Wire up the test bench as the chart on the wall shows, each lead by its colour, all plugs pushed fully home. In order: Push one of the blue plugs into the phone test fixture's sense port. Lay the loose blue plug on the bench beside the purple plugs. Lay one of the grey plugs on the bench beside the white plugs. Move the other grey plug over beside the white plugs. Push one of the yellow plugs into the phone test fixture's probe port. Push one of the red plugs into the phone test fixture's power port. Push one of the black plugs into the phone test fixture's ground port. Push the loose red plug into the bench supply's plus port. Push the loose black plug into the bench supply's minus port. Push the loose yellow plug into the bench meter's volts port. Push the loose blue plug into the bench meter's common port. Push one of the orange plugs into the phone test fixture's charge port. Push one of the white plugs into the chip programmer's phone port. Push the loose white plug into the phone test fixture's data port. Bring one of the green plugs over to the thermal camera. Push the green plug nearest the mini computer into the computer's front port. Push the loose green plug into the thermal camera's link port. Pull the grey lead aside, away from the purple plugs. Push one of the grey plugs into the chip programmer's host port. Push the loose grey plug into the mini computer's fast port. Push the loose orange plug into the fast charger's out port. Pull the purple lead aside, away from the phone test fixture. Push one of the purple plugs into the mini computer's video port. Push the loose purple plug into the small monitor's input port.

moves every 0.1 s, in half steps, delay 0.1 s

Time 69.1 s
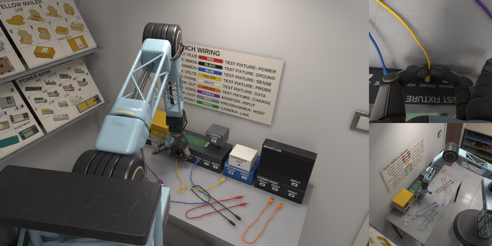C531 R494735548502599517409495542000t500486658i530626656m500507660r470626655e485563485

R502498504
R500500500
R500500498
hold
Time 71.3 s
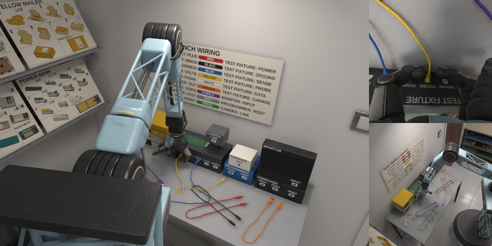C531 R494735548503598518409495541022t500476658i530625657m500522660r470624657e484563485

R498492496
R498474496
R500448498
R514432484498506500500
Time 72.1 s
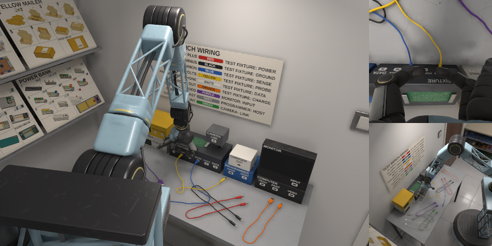C531 R508720533504599514417496556022t500476658i530625657m500522660r470624656e489547475

R590502410492530504500e549484475
R590500410492530504500e553488473
R590498410494530504500
R590500410492530504500
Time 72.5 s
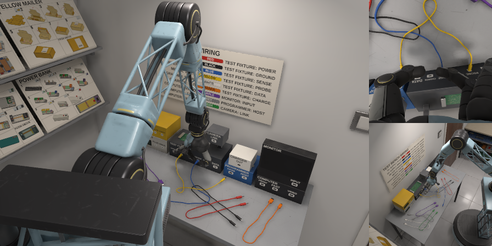C531 R524720517504599509429497571022t500476658i530625657m500522660r470624656e501544469

R590502410492530504500
R590502410492530504500
R590500410494530504500
R590500410494530504500
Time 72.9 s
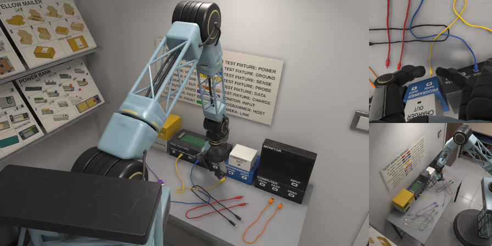C531 R545720497503600503448499586022t500476658i530625657m500522660r470624656e515543461

R590502412494530504500
R580510430496526504500
R565526460498518504500
R542536489498510502500
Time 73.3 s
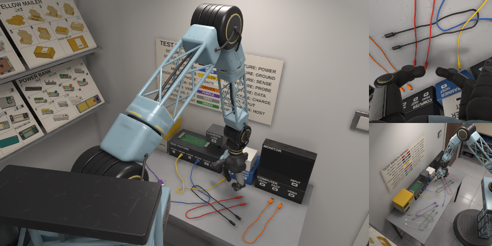C531 R559722485500600501462499593022t500476658i530625657m500522660r470624656e528545453

R524534509
R510522512
hold
R500502500500500500500
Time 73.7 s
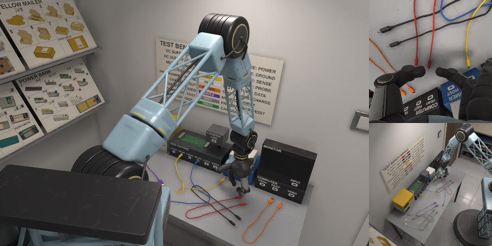C531 R562727486500600500464500593022t500476658i530625657m500522660r470624656e530551456

hold
hold
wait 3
R498524500
R496550500
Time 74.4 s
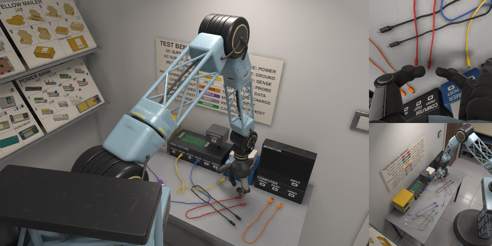C531 R562730486500600500464500593022t500476658i530625657m500522660r470624656e531552456

R494568498
R496564498
R496548498
R500530500
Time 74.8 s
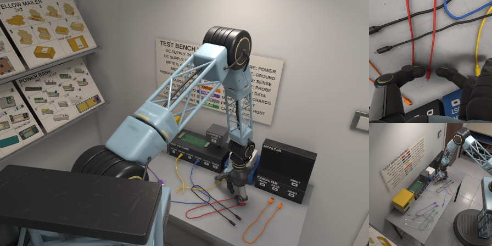C531 R561742486500600500464500593022t500476658i530625657m500522660r470624656e534562460

R500516500
R500512500
R500512500502500500500
Rt500499501
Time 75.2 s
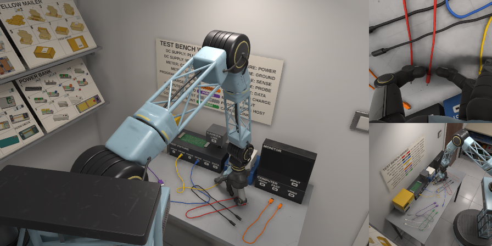C531 R561743486501600499464501593022t500477657i530625657m500522660r470624656e533563461

hold
Rt500498501
hold
Rt500498502
hold
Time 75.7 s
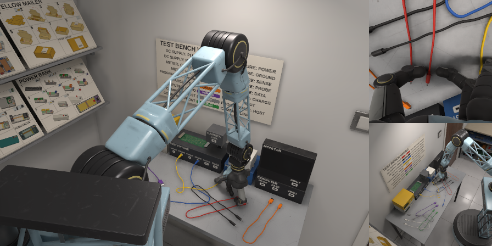C531 R561743486501600499464502593022t500476657i530625657m500522660r470624656e533564462

hold
R502506500t500503501m500496500
R502502502t500505501m500495500
Rm500495500
Rt500505500m500495500
Rt500504500m500495500
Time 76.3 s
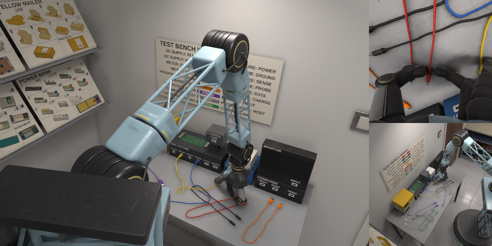C531 R561742486501600499465501594014t500479658i530625657m500516660r470624656e533563461

Rt500504500m500495500
Rt500504500m500495500
Rt500504500m500495500
Rt500505500m500495500
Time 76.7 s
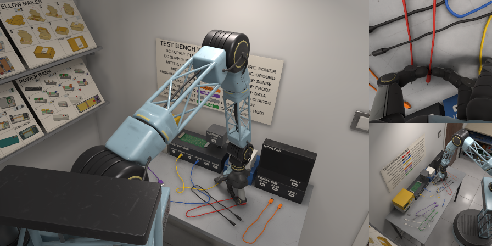C531 R561742486501600499465501594005t500483658i530625657m500511660r470624656e533563461

Rm500496500
Rt500504500
Rt500500499m500498499
Rt500502499i500498502m500495497r500499501
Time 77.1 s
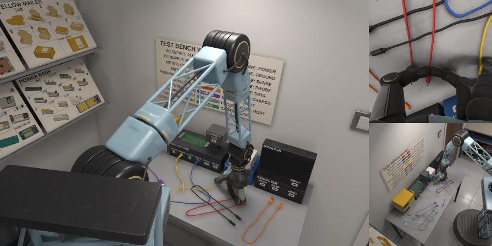C531 R561743486500600499464501593000t500487658i530625657m500508661r470624656e534563461

R500500500t500502498i500495504m500493496r500497503
R502494500i500493506m500494497r500496504
R502486500i500494505r500495505
R500474498i500493506r500493506e490478496
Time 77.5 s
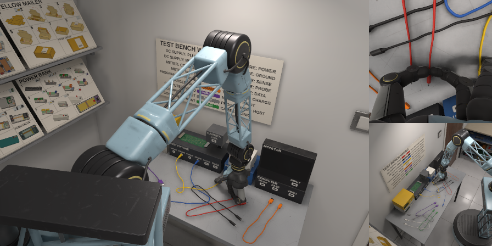C531 R561742486500600500464500593000t500486657i530620661m500507660r470622659e534562460

R498468498r500492506
R498466500i500496503r500492506
R500468502i500499501r500492505
R500474500t500502499m500496498r500493505
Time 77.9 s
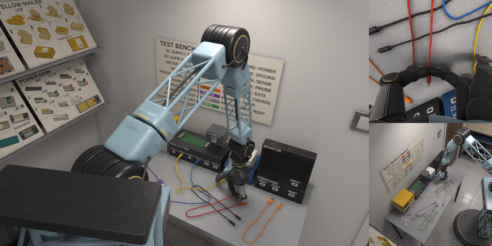C531 R561735486500600500464500593000t500486657i530613666m500507660r470612667e532557458

R498482500i500500499
R500490500i500500499
Ri500499500
Ri500494503
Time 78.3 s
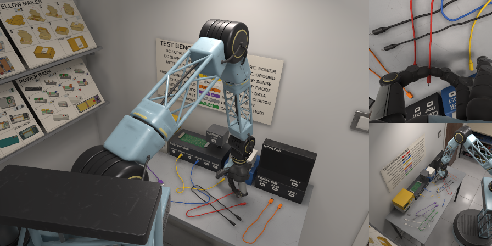C531 R561733486500600500464500593000t500486658i530613666m500507660r470607670e531555458

hold
hold
Rt500503499i500499501m500495497r500501499
Ri500501500
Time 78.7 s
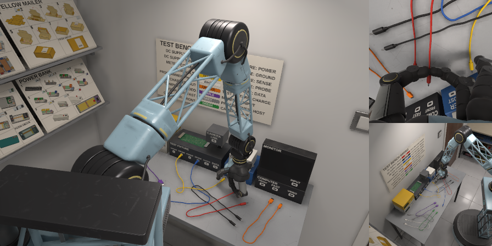C531 R561733486500600500464500593000t500486658i530607669m500507660r470607670e531555458

Rr500502498
Ri500501499
Ri500501499m500494497r500502499
hold
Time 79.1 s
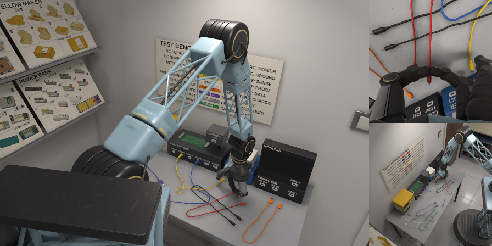C531 R561733486500600500464500593000t500487658i530609668m500507660r470610668e531555458

Ri500506496r500507495
Ri500512492r500511491
Ri500511492r500511491
Ri500509493r500509493
Ri500507494
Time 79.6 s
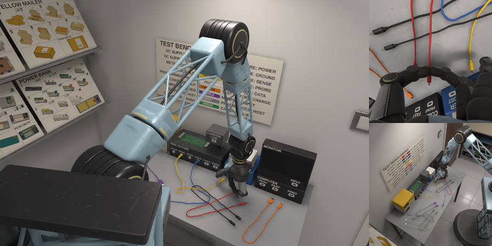C531 R561733486500600500464500593000t500486658i530621660m500507661r470621659e531555458

Rr500503498
Rr500503497
hold
hold
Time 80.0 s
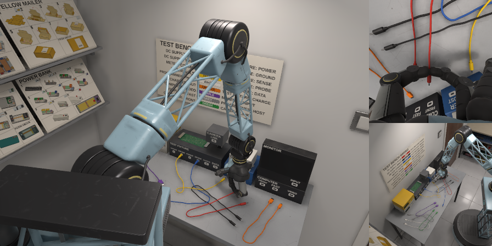C531 R561733486500600500464500593000t500486658i530625656m500507661r470625656e531555458

hold
R472486497500498500500
R440474492500494500500
R406462491498486500500
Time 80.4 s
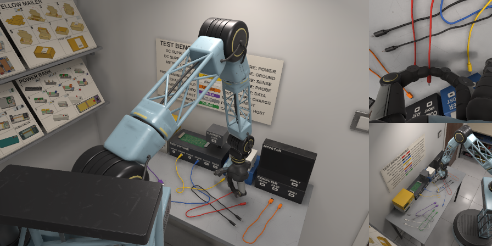C531 R556730486500600500462500593000t500486658i530625656m500507661r470626655e528551458

R390460491498480500500
R378464499498474500500
R374472505498468500500
R374478517498462500500
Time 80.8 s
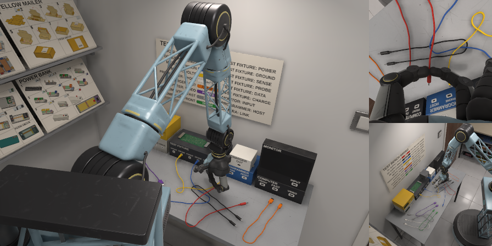C531 R529722485501600499444501583000t500486658i530625656m500507661r470626655e513542460

R379482529498460500500
R394490555498460500500
R414496586498462500500
R437502608498466500500
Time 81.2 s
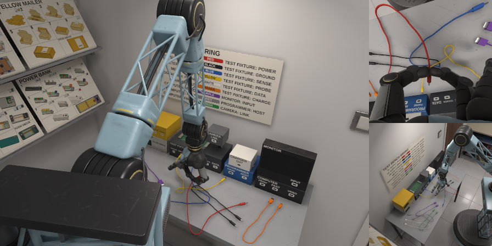C531 R508721498501600499423502564000t500486658i530625656m500507661r470626655e496539467

R455506619500468500500e451530539
R465510619500470500500e463538537
R469514617500472500500e473544537
R477526599500478500500e485550538
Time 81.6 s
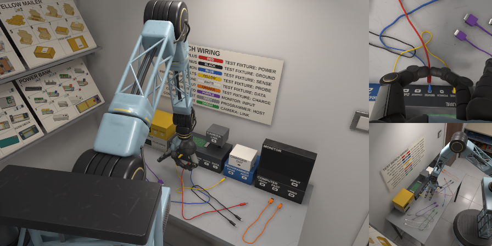C531 R502722519502600498412502548000t500486658i530625656m500507661r470626655e487547475

R488538578502484500500e493554536
R499548550
R505548530
R508542516502500500500
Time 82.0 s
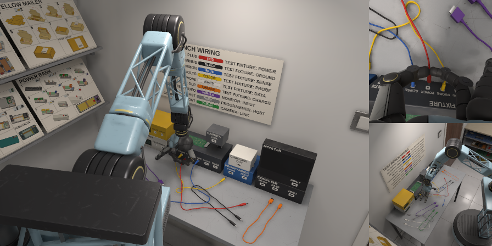C531 R501731531502600498409502542000t500486658i530626656m500507661r470626655e487558482

R508534510
R504520504
hold
R500498500
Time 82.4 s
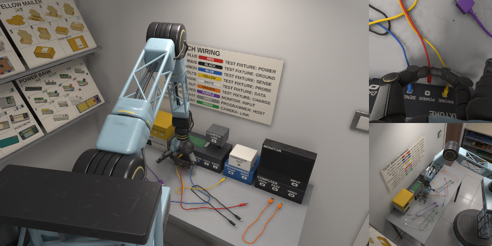C531 R501736533502600499409502542000t500486658i530626656m500507661r470626655e488562484

hold
hold
hold
R506496508r500498502
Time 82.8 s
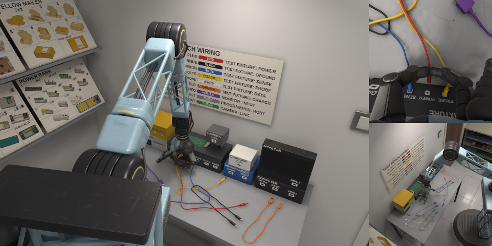C531 R501736533502600499409502542000t500486658i530626656m500507661r470626655e488562484

R512492516
R515490520
R515490520
R512496516
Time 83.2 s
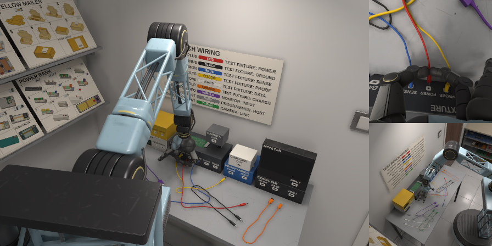C531 R504734537502600499409502542000t500486658i530626656m500507661r470624657e489563483

R506502510
R502506506
R502502504
R504502504
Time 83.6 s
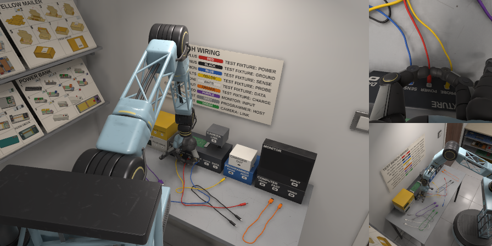C531 R505735538502600499409502542000t500486658i530626656m500507661r470624657e490564484

R506500506
R504500506
R504498508502500500500
R500498506506498498500
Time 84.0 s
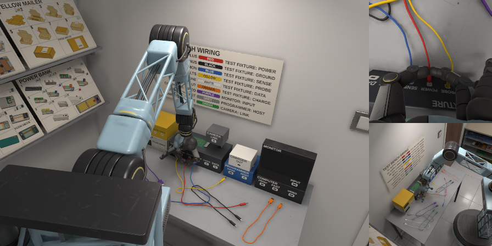C531 R506735539502600499409502542000t500486658i530626656m500507661r470624657e490564484

R498498506512498494500
R494498506516500492500
R494498506516500492500
R496498506516500492500
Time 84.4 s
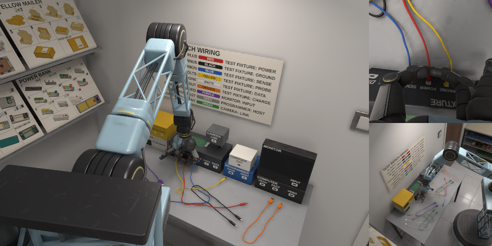C531 R505735540506599508409502541000t500486659i530626656m500507661r470624657e487562484

R500498504514500492500
hold
hold
R502498504502500500500
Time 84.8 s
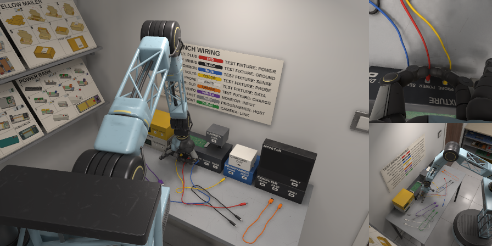C531 R505735540509599514409502542000t500486659i530626656m500507661r470624657e484561484

R502498504
hold
hold
hold
